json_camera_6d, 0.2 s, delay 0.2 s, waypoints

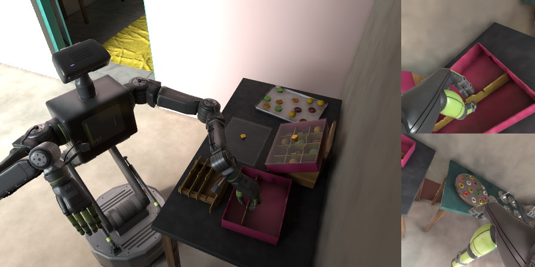R -343 246 933, 2 72 69, 69 49 -53, 96, tips 15 -12 123, 21 106 124, 4 106 125, -13 107 122, -28 104 102. L 180 272 1176, 9 71 70, -91 -23 35, 15, tips 15 -32 125, 24 -62 126, 6 -62 126, -10 -41 64, -22 -40 58. Base. Camera 1053, -2 -72 -69
{"right": {"position": [-0.343, 0.246, 0.933], "rotation": [0.726, -0.485, 0.488, 0.688, 0.495, -0.531], "gripper": 0.096, "thumb": [0.015, -0.012, 0.123], "index": [0.021, 0.106, 0.124], "middle": [0.004, 0.106, 0.125], "ring": [-0.013, 0.107, 0.122], "little": [-0.028, 0.104, 0.102]}, "left": {"position": [0.180, 0.272, 1.176], "rotation": [-0.405, 0.665, -0.628, -0.910, -0.227, 0.347], "gripper": 0.015, "thumb": [0.015, -0.032, 0.125], "index": [0.024, -0.062, 0.126], "middle": [0.006, -0.062, 0.126], "ring": [-0.010, -0.041, 0.064], "little": [-0.022, -0.040, 0.058]}, "base": [0.000, 0.000, 0.000]}

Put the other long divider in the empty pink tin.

{"right": {"position": [-0.343, 0.246, 0.933], "rotation": [0.726, -0.485, 0.488, 0.688, 0.494, -0.532], "gripper": 0.096, "thumb": [0.015, -0.012, 0.123], "index": [0.021, 0.106, 0.124], "middle": [0.004, 0.106, 0.125], "ring": [-0.013, 0.107, 0.122], "little": [-0.028, 0.104, 0.102]}, "left": {"position": [0.180, 0.272, 1.173], "rotation": [-0.406, 0.658, -0.634, -0.910, -0.228, 0.346], "gripper": 0.015, "thumb": [0.015, -0.031, 0.125], "index": [0.024, -0.062, 0.126], "middle": [0.006, -0.062, 0.126], "ring": [-0.010, -0.041, 0.064], "little": [-0.021, -0.039, 0.059]}, "base": [0.000, 0.000, 0.000]}
